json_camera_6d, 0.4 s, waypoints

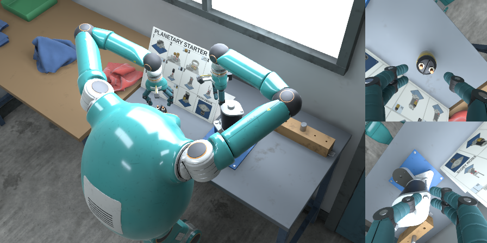R 145 -88 1641, 7 63 78, -14 -76 63, 14, tips 0 -16 146, 12 14 146, -12 15 146. L -99 -85 1811, 8 62 78, -100 7 4, 62, tips 0 40 146, 12 -39 147, -12 -39 147. Base. Camera 1465, -8 -63 -78
{"right": {"position": [0.145, -0.088, 1.641], "rotation": [-0.988, 0.153, -0.030, -0.137, -0.764, 0.630], "gripper": 0.014, "thumb": [0.000, -0.016, 0.146], "index": [0.012, 0.014, 0.146], "middle": [-0.012, 0.015, 0.146]}, "left": {"position": [-0.099, -0.085, 1.811], "rotation": [0.027, 0.781, -0.624, -0.997, 0.069, 0.043], "gripper": 0.062, "thumb": [0.000, 0.040, 0.146], "index": [0.012, -0.039, 0.147], "middle": [-0.012, -0.039, 0.147]}, "base": [0.000, 0.000, 0.000]}

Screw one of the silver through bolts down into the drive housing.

{"right": {"position": [0.148, -0.085, 1.639], "rotation": [-0.446, 0.716, -0.538, -0.892, -0.305, 0.333], "gripper": 0.014, "thumb": [0.000, -0.016, 0.146], "index": [0.012, 0.015, 0.146], "middle": [-0.012, 0.015, 0.146]}, "left": {"position": [-0.099, -0.084, 1.812], "rotation": [0.027, 0.781, -0.624, -0.997, 0.069, 0.043], "gripper": 0.063, "thumb": [0.000, 0.040, 0.146], "index": [0.012, -0.039, 0.147], "middle": [-0.012, -0.040, 0.147]}, "base": [0.000, 0.000, 0.000]}
